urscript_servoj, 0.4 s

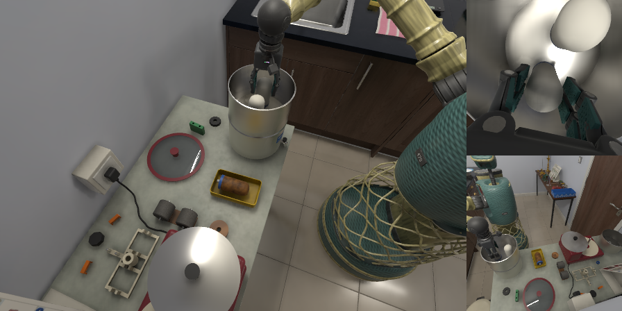R joints 126 41 66 100 116 87 -31, 732 -179 243, 0 0 -100, 99 -11 0, 58. Torso joints 452. Camera 784 465 805, 4 -53 -85, -100 -9 0
servoj([2.1922, 0.7201, 1.1484, 1.7500, 2.0209, 1.5127, -0.5465])
rq_move(123)
set_torso([0.452])

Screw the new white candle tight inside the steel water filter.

servoj([2.1249, 0.7406, 1.2424, 1.7516, 1.9737, 1.5624, -1.3675])
